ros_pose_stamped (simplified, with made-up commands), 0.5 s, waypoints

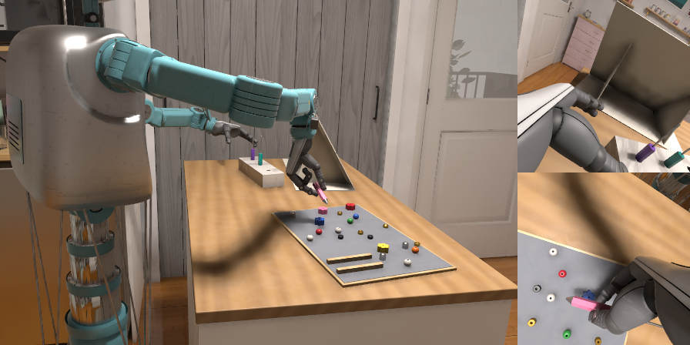R 453 -414 102, 47 -47 -75, -55 51 -66, 1, tips 15 36 124, 16 58 125, 7 45 62. L 635 193 95, -8 -92 -37, -99 4 12, 96, tips 15 12 123, 21 -106 124, 4 -106 125. Base. Camera -360 -1256 463, 57 77 -27, 81 -59 2
right_pose: {position: {x: 0.4529, y: -0.4143, z: 0.1017}, orientation: {x: -0.370, y: 0.859, z: -0.328, w: 0.132}}
right_gripper: {position: 0.0010}
right_thumb: {thumb_x: 0.0152, thumb_y: 0.0356, thumb_z: 0.1241}
right_index: {index_x: 0.0162, index_y: 0.0583, index_z: 0.1252}
right_middle: {middle_x: 0.0067, middle_y: 0.0451, middle_z: 0.0623}
left_pose: {position: {x: 0.6350, y: 0.1931, z: 0.0947}, orientation: {x: 0.597, y: -0.574, z: 0.351, w: 0.438}}
left_gripper: {position: 0.0960}
left_thumb: {thumb_x: 0.0152, thumb_y: 0.0120, thumb_z: 0.1231}
left_index: {index_x: 0.0212, index_y: -0.1056, index_z: 0.1242}
left_middle: {middle_x: 0.0041, middle_y: -0.1062, middle_z: 0.1253}
base: {forward: 0.0000, left: 0.0000, turn_left: 0.000}

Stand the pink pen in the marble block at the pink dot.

right_pose: {position: {x: 0.5176, y: -0.2317, z: 0.1161}, orientation: {x: -0.252, y: 0.906, z: -0.191, w: 0.282}}
right_thumb: {thumb_x: 0.0163, thumb_y: 0.0455, thumb_z: 0.1211}
right_index: {index_x: 0.0176, index_y: 0.0488, index_z: 0.1221}
right_middle: {middle_x: 0.0067, middle_y: 0.0451, middle_z: 0.0622}
left_pose: {position: {x: 0.6350, y: 0.1935, z: 0.0944}, orientation: {x: 0.597, y: -0.574, z: 0.350, w: 0.438}}
left_thumb: {thumb_x: 0.0151, thumb_y: 0.0119, thumb_z: 0.1231}
base: {forward: -0.0003, left: -0.0001, turn_left: 0.000}
